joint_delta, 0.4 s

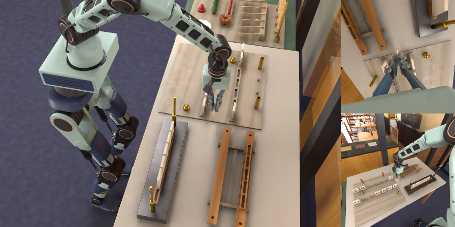R joints 33 44 38 103 -38 44 -65, 537 -39 110, 5 -1 -100, -100 0 -5, 7. Torso joints 414. Base. Camera 565 -934 1145, -14 62 -77, 98 22 0

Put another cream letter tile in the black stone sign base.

R641483515529510479375493 B500500500
